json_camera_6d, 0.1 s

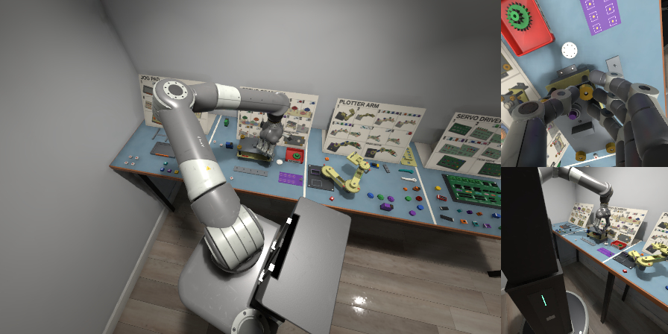R 99 -90 973, -2 58 81, -59 65 -48, 19, tips 0 -19 175, 30 15 177, 0 23 179, -30 15 177. Base. Head -64 56. Camera 872, 0 -56 -83
{"arm": {"position": [0.099, -0.090, 0.973], "rotation": [0.807, 0.489, -0.331, -0.590, 0.652, -0.476], "gripper": 0.019, "thumb": [0.000, -0.019, 0.175], "index": [0.030, 0.015, 0.177], "middle": [0.000, 0.023, 0.179], "ring": [-0.030, 0.015, 0.177]}, "base": [0.000, 0.000, 0.000], "head": [-1.117, 0.976]}

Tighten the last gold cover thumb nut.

{"arm": {"position": [0.100, -0.089, 0.973], "rotation": [0.634, 0.640, -0.434, -0.773, 0.509, -0.379], "gripper": 0.004, "thumb": [0.000, -0.018, 0.175], "index": [0.030, 0.015, 0.177], "middle": [0.000, 0.021, 0.178], "ring": [-0.030, 0.016, 0.177]}, "base": [0.000, 0.000, 0.000], "head": [-1.117, 0.976]}
